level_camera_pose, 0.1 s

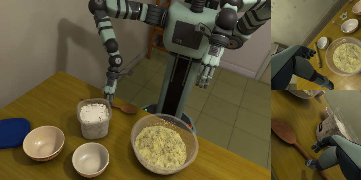R -40 803 823, 0 100 -1, -20 -1 -98, 31, tips 13 17 105, 20 61 106, 5 61 105, -9 34 56. L 283 463 630, 0 100 0, 39 0 92, 81, tips 13 10 103, 18 -89 104, 3 -89 105, -11 -90 102. Camera 1605, 7 66 75, 99 -10 0
R490701456500600499480499402031t500500500i500500500m500500500r500500500 L571616408500600500539500592081t500500500i500500500m500500500r500500500

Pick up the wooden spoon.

R490702455500600499480499402030m500500501 L571616407500600500539500592081
